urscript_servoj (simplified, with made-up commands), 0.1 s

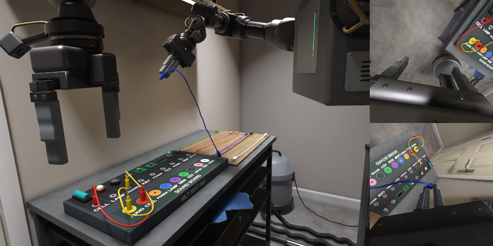R joints 111 40 -95 121 -50 -5 35, 544 -91 385, 42 56 -71, 47 54 70, 11. L joints -48 134 40 108 -65 21 145, 490 401 284, 0 0 -100, 0 -100 0, 110. Torso joints 754. Base. Camera 276 676 364, 26 -95 -19, -97 -25 -5
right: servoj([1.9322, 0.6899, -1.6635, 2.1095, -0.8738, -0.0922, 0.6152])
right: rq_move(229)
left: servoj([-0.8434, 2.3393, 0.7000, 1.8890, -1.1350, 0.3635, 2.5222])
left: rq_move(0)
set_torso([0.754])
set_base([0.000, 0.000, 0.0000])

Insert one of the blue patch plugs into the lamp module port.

right: servoj([1.9024, 0.5433, -1.6559, 1.9201, -0.9015, -0.0950, 0.8113])
right: rq_move(254)
left: servoj([-0.8434, 2.3385, 0.6999, 1.8883, -1.1348, 0.3644, 2.5210])
set_base([0.000, 0.000, 0.0002])
